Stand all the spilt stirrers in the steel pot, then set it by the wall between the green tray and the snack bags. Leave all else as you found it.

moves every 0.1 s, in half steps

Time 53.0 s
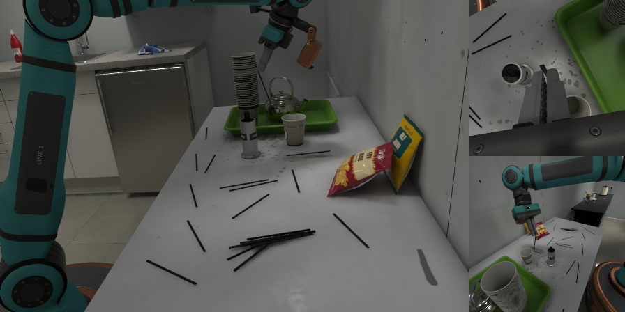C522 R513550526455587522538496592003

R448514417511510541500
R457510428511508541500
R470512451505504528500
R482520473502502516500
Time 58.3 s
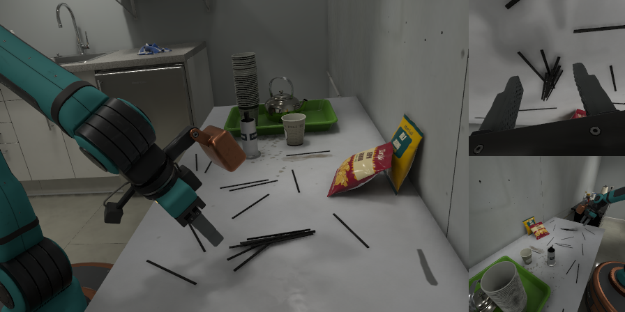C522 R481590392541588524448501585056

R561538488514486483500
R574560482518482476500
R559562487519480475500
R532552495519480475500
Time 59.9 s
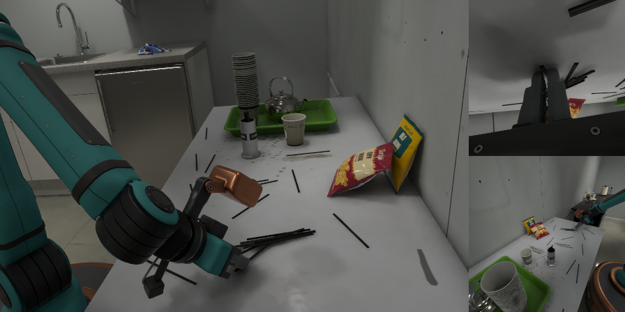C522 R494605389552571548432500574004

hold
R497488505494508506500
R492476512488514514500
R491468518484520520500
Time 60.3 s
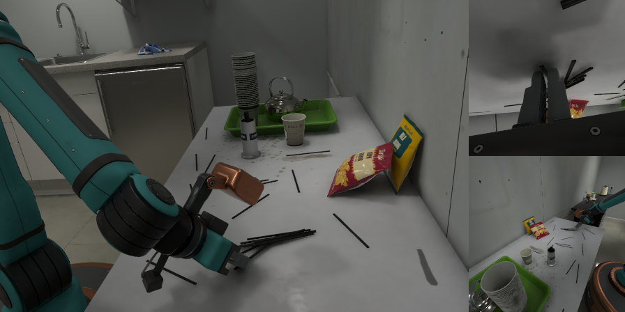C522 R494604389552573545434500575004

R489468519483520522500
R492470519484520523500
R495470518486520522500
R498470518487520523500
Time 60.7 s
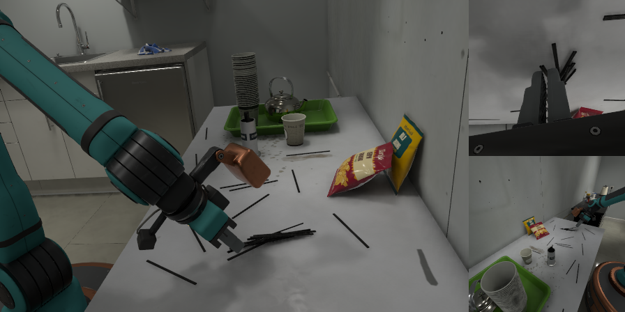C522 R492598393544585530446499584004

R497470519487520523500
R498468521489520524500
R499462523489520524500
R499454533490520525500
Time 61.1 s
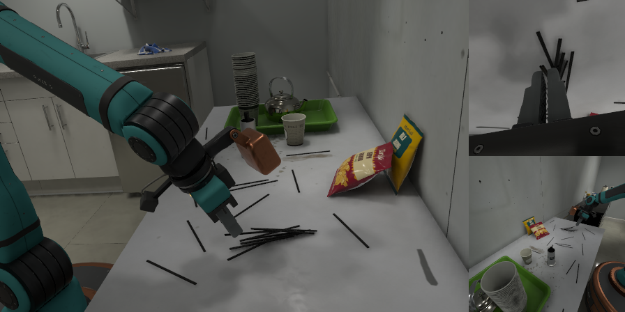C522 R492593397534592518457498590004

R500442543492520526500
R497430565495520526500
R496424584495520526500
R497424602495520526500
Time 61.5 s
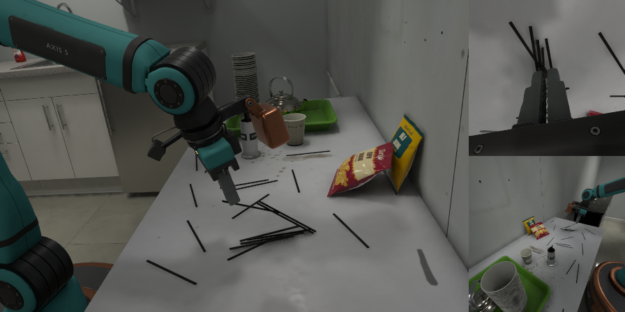C522 R492582407520597510469496595004

R497428609497520527500
R497436611498520528500
R497440611501520527500
R499446613501520527500
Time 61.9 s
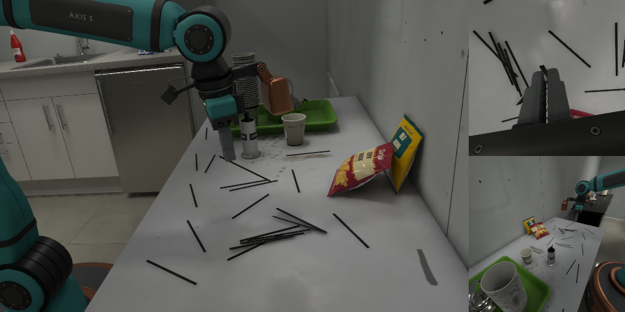C522 R492570427505600506483495598004

R500448611501520527500
R502454612503520528500
R503454610505522528500
R503458610505522528500
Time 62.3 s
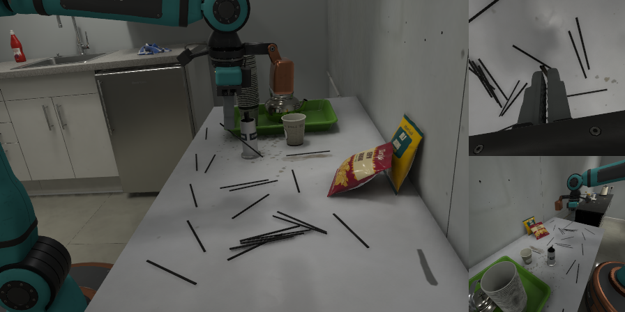C522 R492561447489599506497493600004

R504460609507522526500
R505464607508520527500
R506464605510522528500
R505468604510522528500
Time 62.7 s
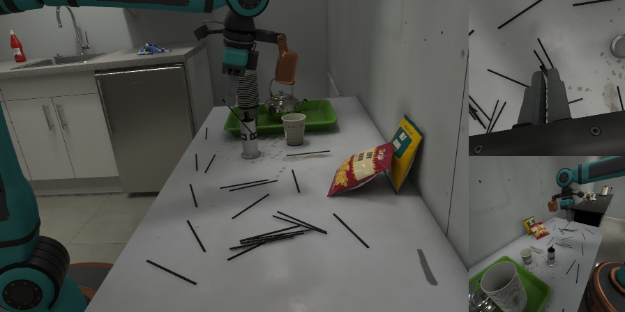C522 R493554467474596512512491599004

R505470604511522527500
R506474603512522525500
R508476599514522526500
R509482588514522526500
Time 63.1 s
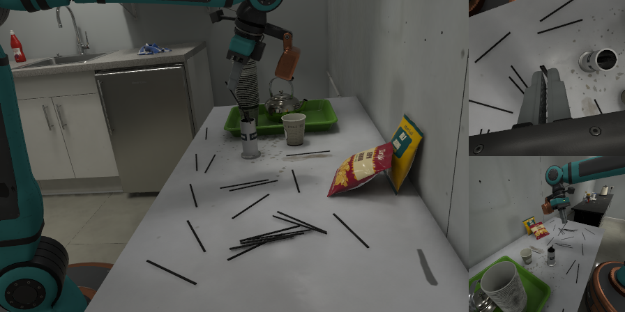C522 R495549485461590521527489596004

R509488573513520523500
R508494546510514517500
R503498521506508509500
hold
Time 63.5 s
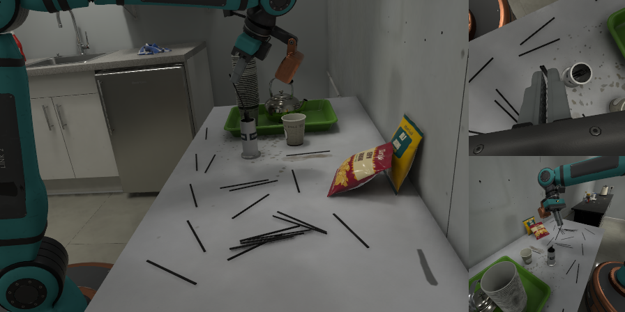C522 R496548495454583530537487592004

hold
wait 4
R497496498
hold
hold
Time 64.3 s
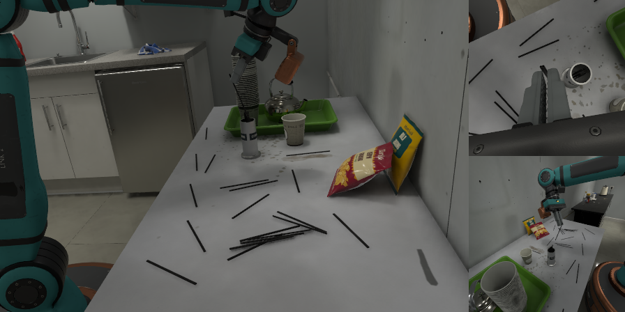C522 R496548495454583531538487592004

hold
R510506531498508513500
R521512562498516528500
R532518582497522537500
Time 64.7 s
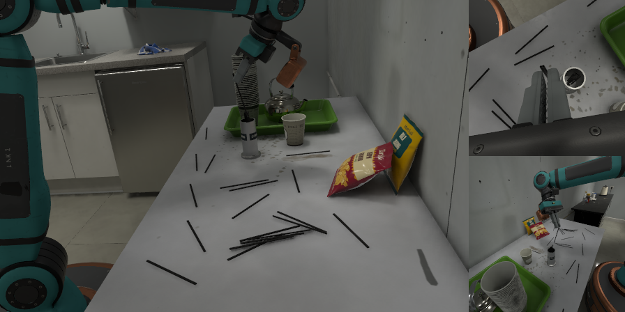C522 R499550502448578533545492589004

R529512572497522537500
R518512548498516525500
R506520523
R500536507
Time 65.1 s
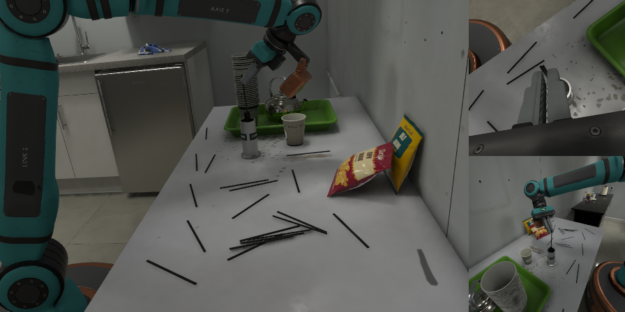C522 R502553510440571537553501585004

R497550501
R498566499
R498572499
R498566499
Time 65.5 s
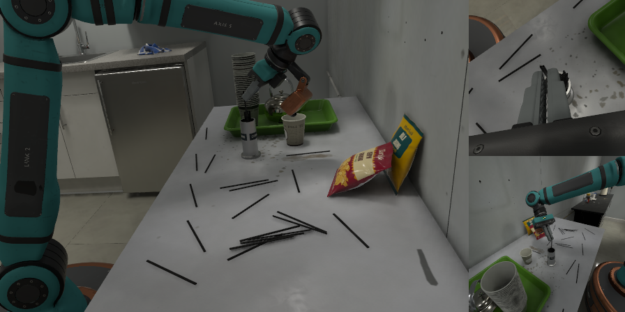C522 R502566510440571537553500585004

R498554499501500498516
R497532498
hold
hold
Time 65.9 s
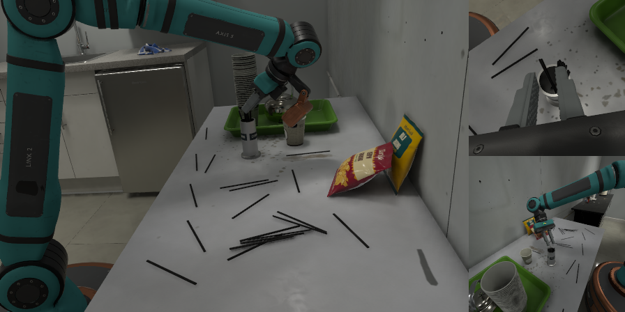C522 R502571510440571537553500585020

hold
hold
hold
R499488480489504488536
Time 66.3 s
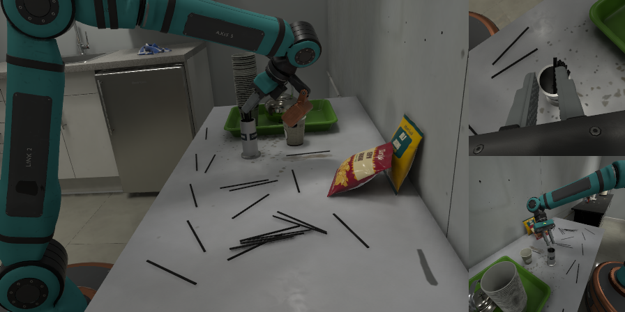C522 R502571510440571537553500585020

R502482458480506477500
R500484428472508467500
R501498409471508464500
R504512397471508464500
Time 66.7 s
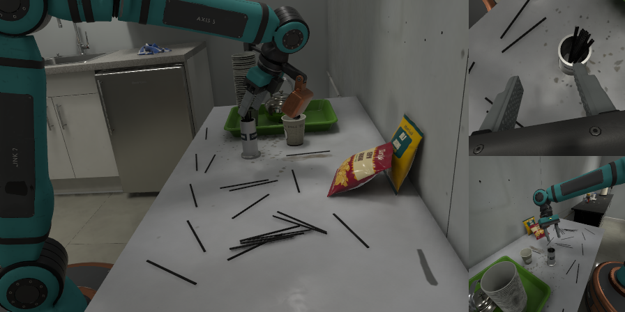C522 R503570497457586527557503582056

R505516395471508464500
R505522395470508466500
R503522396468508464500
R503524396468508464500
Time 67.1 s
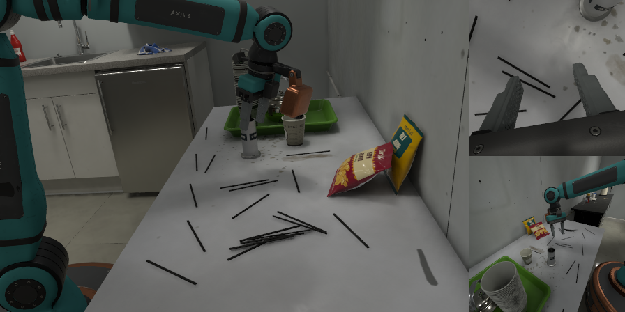C522 R504574481475596514562504578056

R503526398470508463500
R503528398471508464500
R505528400470506463500
R505530400468508464500
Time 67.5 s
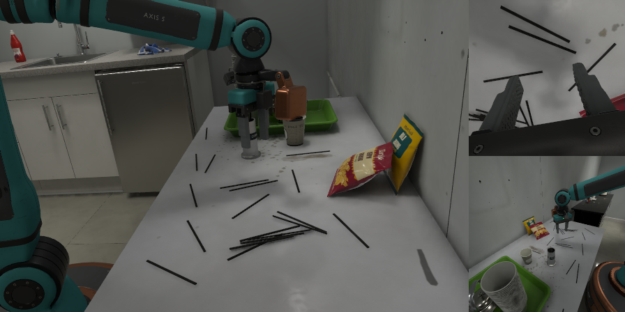C522 R505580460500600495567504574056

R504534401468508464500
R502536403470508466500
R503538406470508463500
R504538418470508463500
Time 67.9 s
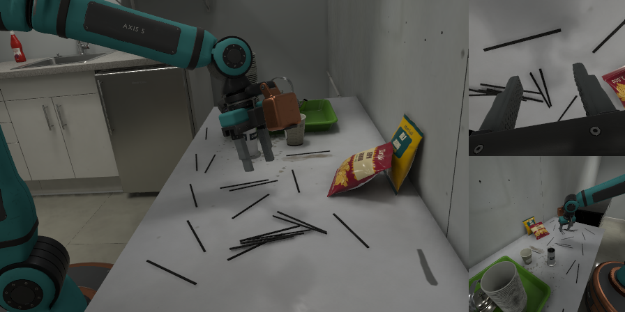C522 R506587443521595476572502570056

R504534437470506466500
R503522463480504477500
hold
hold
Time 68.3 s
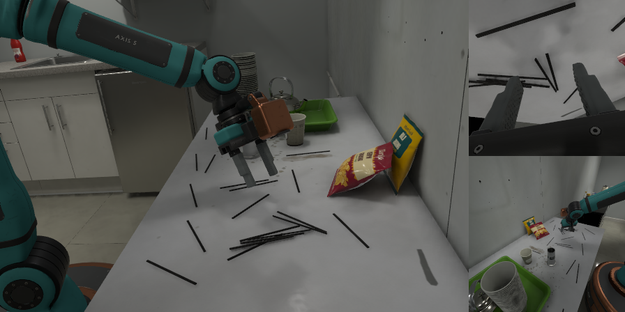C522 R507590436532588465574500568056

hold
R512522482491500492460
R527546467484500484460
R529566464479500481460
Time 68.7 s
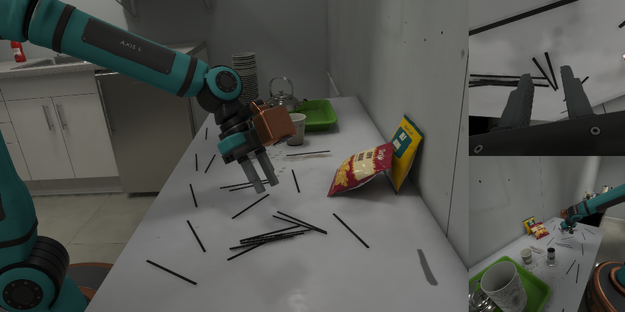C522 R510596433537584460574500568020

R522564474477500480481
R510550485476500479500
R503534495478500478500
R498516499486500486500
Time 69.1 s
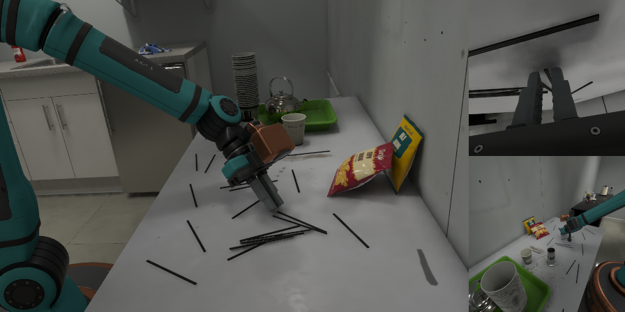C522 R512605430547572449574500568012

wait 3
R498498499
R498496499
R502496494
R507496490
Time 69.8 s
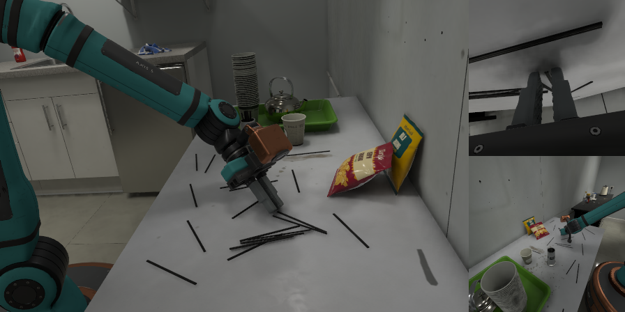C522 R512605430547571448574500568012

R510498485
R514498483
R511496483
R511496488
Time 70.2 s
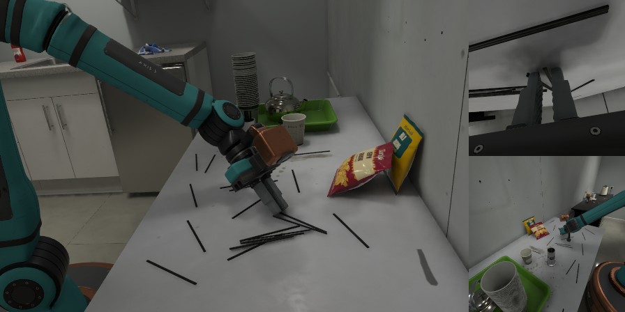C522 R515605427547571448574501567012

R504498493
hold
hold
R498498499
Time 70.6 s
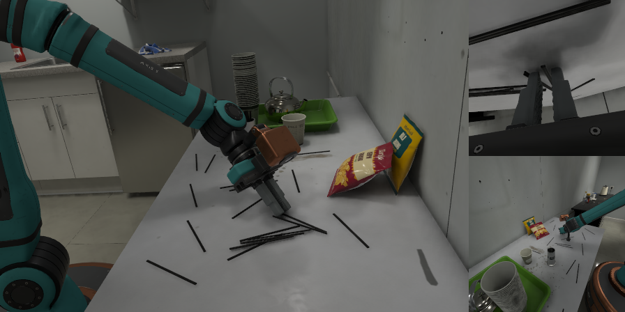C522 R516605427547571448574500568012

R498498499501500498494
hold
hold
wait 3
R498496499
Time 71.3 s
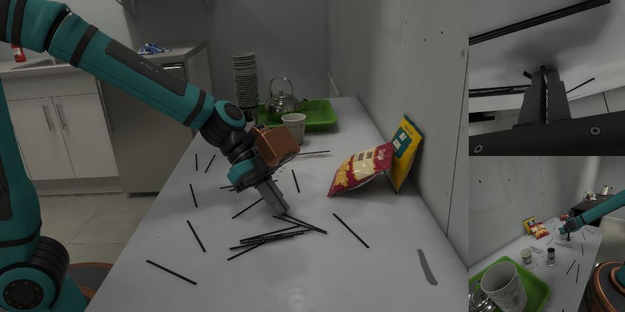C522 R516605427548571448574500568004

R498492499
R497490501
R496488499499500502500
R497482498506498509500
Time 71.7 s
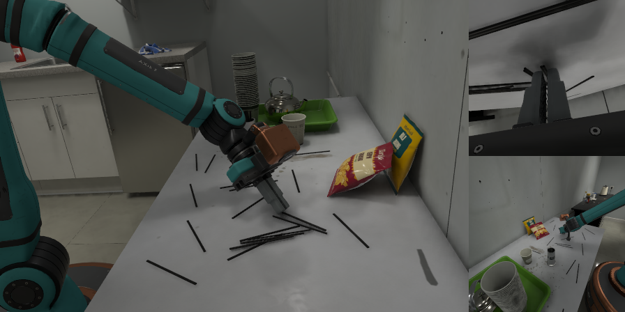C522 R516604427547571448574500568004

R496472495514496519500
R497464493519494525500
R497462493520494528500
R501460496520494528500
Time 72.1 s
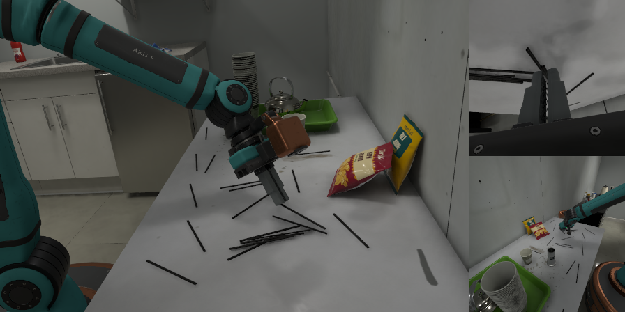C522 R515598426537583458571504570004

R499454497521494526500
R497442508521492526500
R492428523521492526500
R483416551521494526500
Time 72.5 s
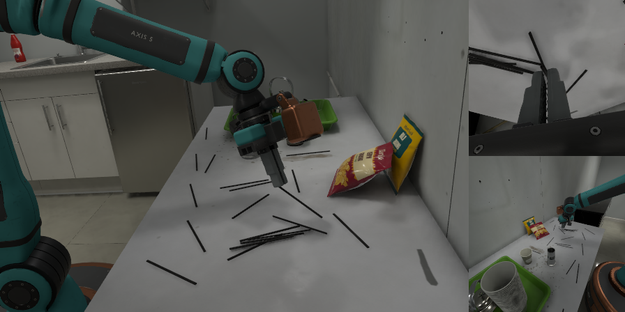C522 R515587428524593471567506574004

R474408574520494528500
R469410593520494528500
R468416601522494529500
R469426604522494529500
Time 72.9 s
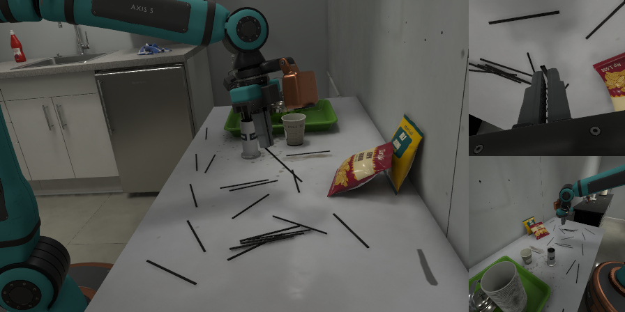C522 R510572444508598484563507577004

R469432604522494529500
R469436604520494528500
R470440605520494528500
R471444604522494529500
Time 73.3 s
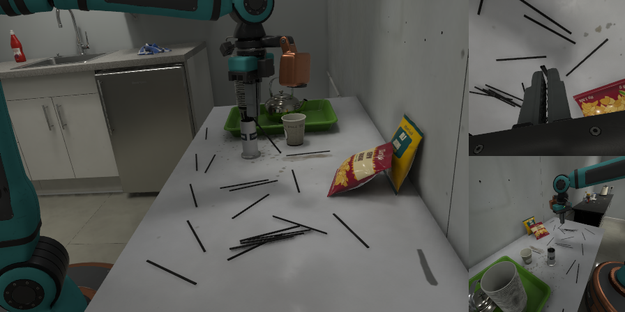C522 R505561464492600496558508581004

R471450604522494529500
R473454605522496529500
R475458606520496528500
R475460606522494529500
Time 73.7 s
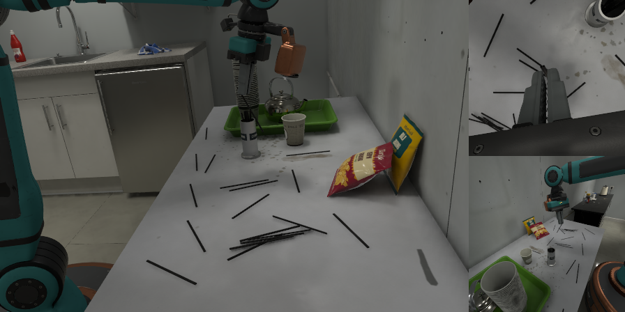C522 R501552483475596508554507584004

R476466604522494529500
R483474594522494529500
R491482578518496527500
R497490548514498519500
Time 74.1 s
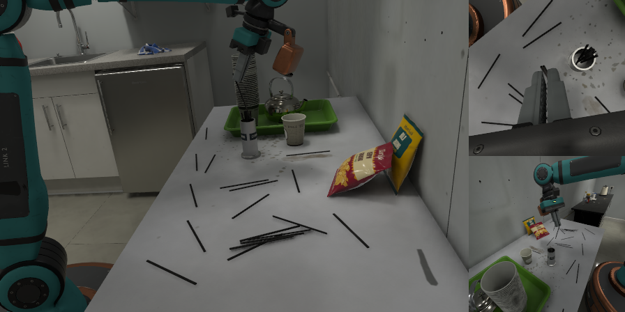C522 R498548499458589519549505587004

hold
hold
hold
hold
hold
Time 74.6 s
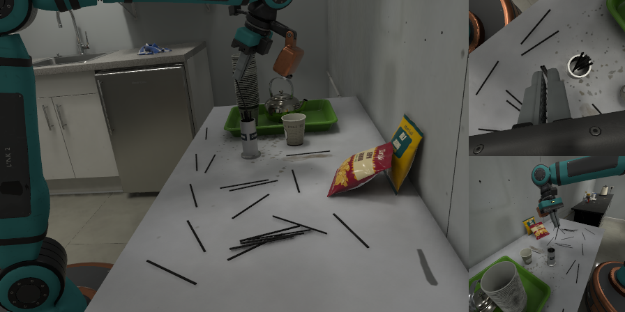C522 R498548500456587520549504587004

hold
R505506521508496513500
R513512542519494525500
R523518552525492534500
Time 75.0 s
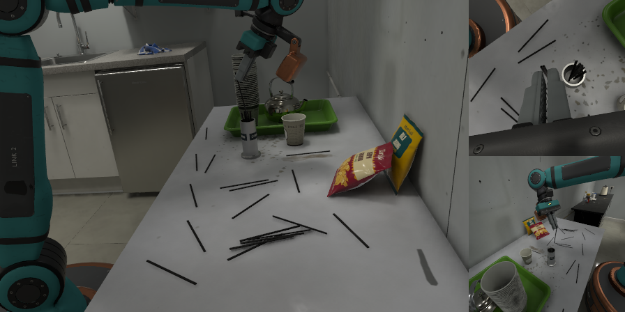C522 R500550505448581525547503588004

R522512543525492534500
R511512527518494524500
R503518517
R496534507
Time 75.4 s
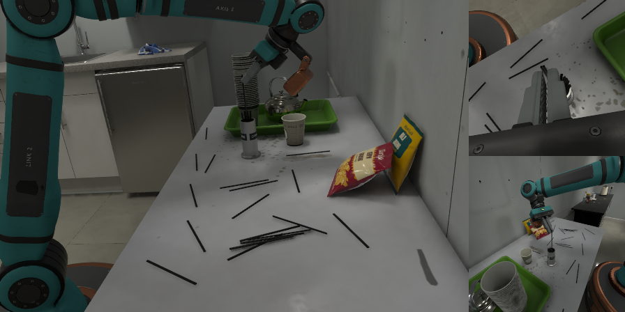C522 R502553510436571531544500590004

R496552502
R498570499
R500574500
R498568499
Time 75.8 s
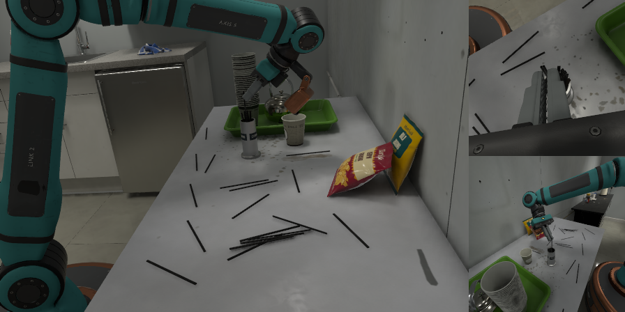C522 R502564510436571531544500590004

R498554499500500500516
R497532498
hold
hold
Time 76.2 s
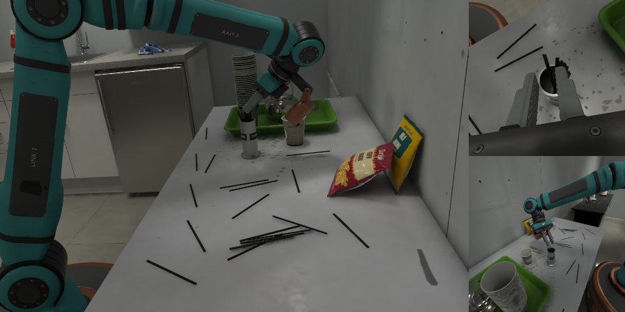C522 R502572510436571531544500590020

R497496501
hold
hold
hold
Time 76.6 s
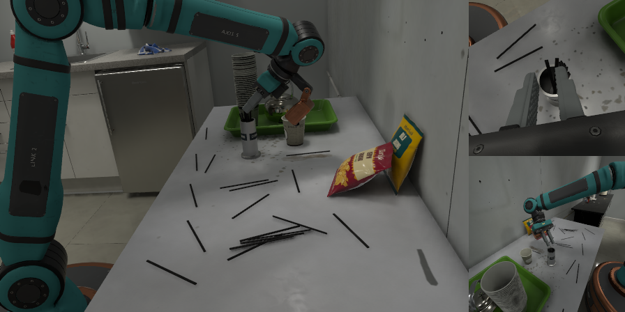C522 R502571510436571531544500590020

R498490477493502486536
R500484454485506473500
R497484421477508463500
R498496402475508462500
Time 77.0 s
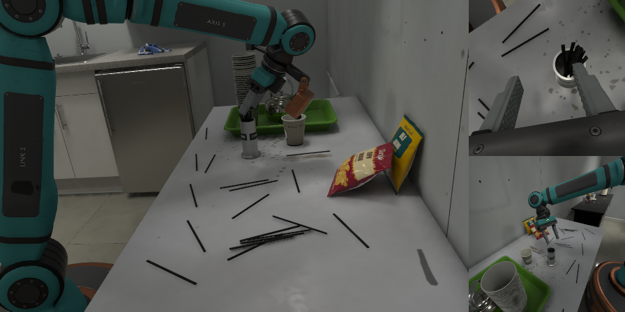C522 R502570504447580527546501589056

R501510390473508461500
R502518386473506461500
R499520386473506461500
R498522388475506462500
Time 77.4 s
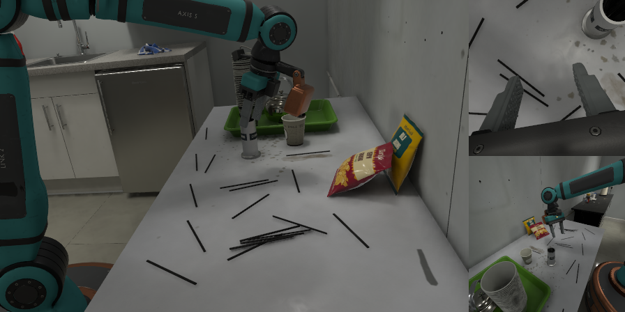C522 R503573481471595513552504586056

R498524388473508461500
R500526389473508461500
R500526389473508461500
R500528392473506461500
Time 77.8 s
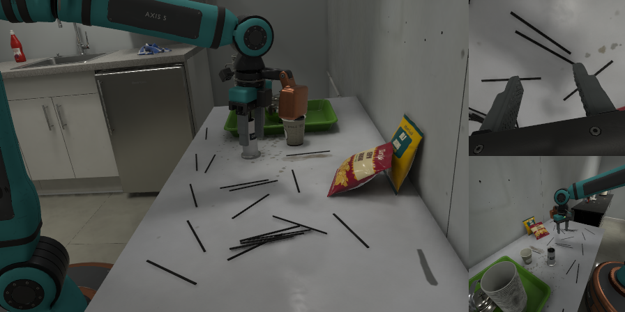C522 R503578461495600499557504582056

R500530392473506461500
R500532392473506461500
R500536392473508461500
R500538396473508461500
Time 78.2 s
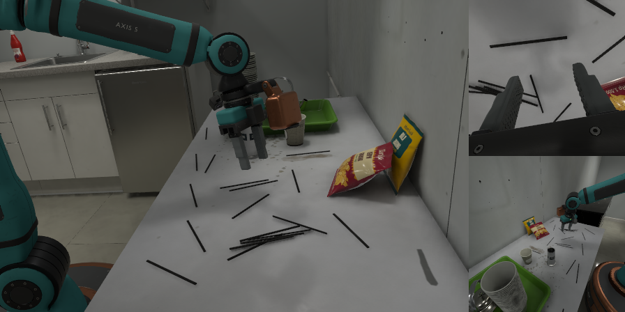C522 R504585442518597483561502579056

R501538412473508461500
R502536432475506462500
R502524461482504473500
R501510481
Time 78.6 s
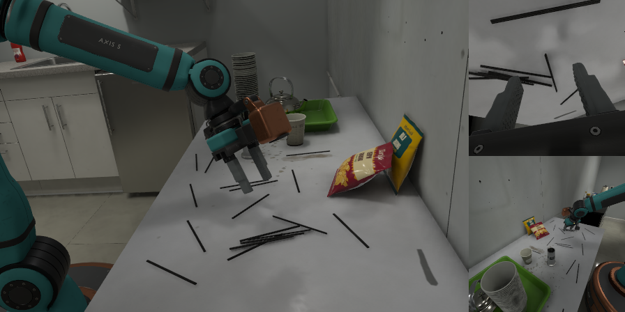C522 R504591431536588470564500577056

hold
hold
hold
R522518478494500491468
R543538457487500484500
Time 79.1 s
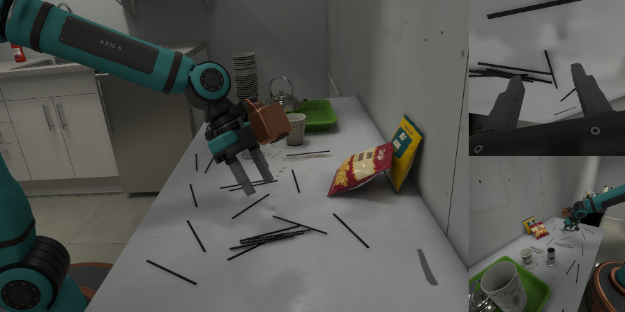C522 R506592429539586468564500577041

R552558448481500478500
R541562460480500477500
R522552478481500475500
R510538492481500475500
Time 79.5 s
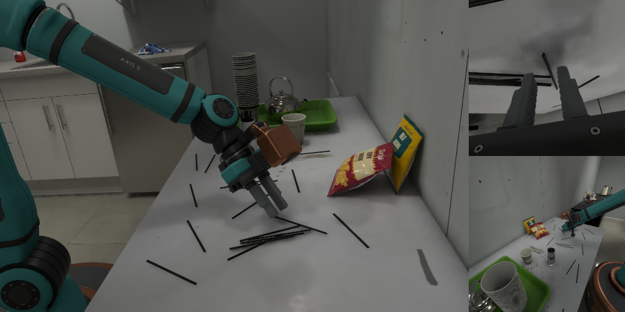C522 R514603422550576458564500577024

R501520498
R498510499
hold
R498500499
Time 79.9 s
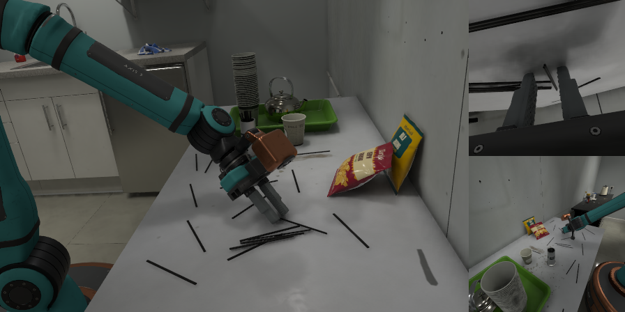C522 R514605422554571455564500577024

R498500499498500499476
hold
hold
hold
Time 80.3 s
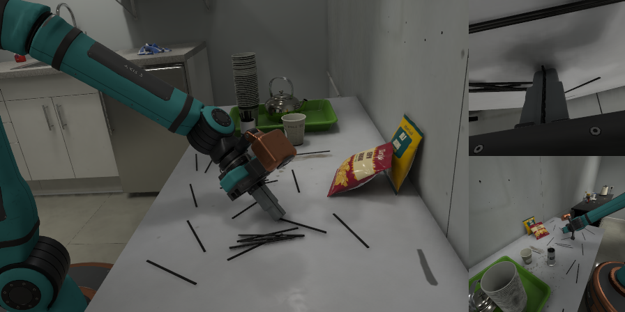C522 R514605422554570454564500577001

hold
hold
hold
R498486499506498509500
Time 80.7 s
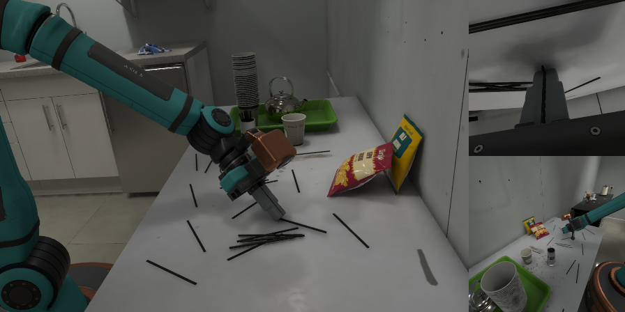C522 R514605422554570454564500577001

R499474497512498518500
R501464496516496523500
R501464496518496524500
R501466496516496523500
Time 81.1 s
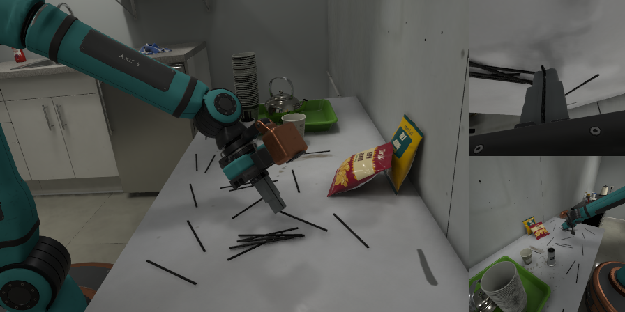C522 R514600421544582463562502578001

R501468496515496524500
R502468494515496524500
R504468493517498526500
R506464494518498524500
